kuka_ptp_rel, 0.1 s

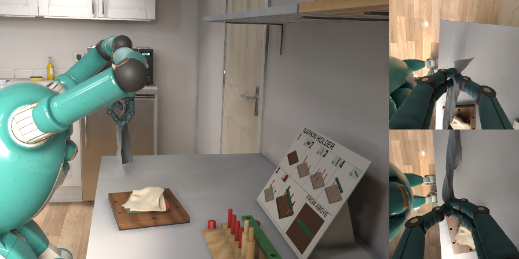R joints 141 55 -71 119 121 -84 98, 344 -2 240, 0 16 -99, 100 0 0, 0, tips 0 -15 144, 12 -2 145, -12 -2 146. L joints 154 74 -84 123 -51 102 82, 346 168 271, -1 16 -99, 100 1 -1, 0, tips 0 7 146, 12 -3 147, -12 -3 148. Torso joints 358. Base. Camera 305 -1546 559, 19 96 -22, 98 -18 3

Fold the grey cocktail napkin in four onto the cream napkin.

; hold
